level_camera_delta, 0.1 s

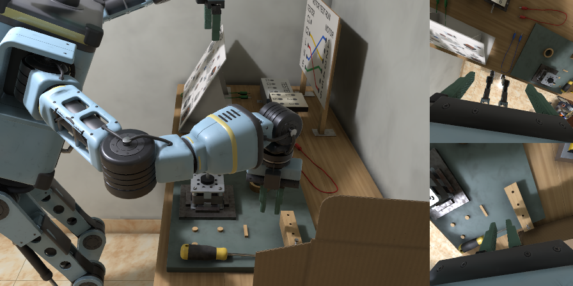R 141 618 835, 0 100 1, 98 0 -21, 21. L 1 358 1318, 0 100 0, 19 0 -98, 110. Base. Camera 734, 1 48 88, 100 -3 0

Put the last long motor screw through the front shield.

R528506471499460499500 L500500500
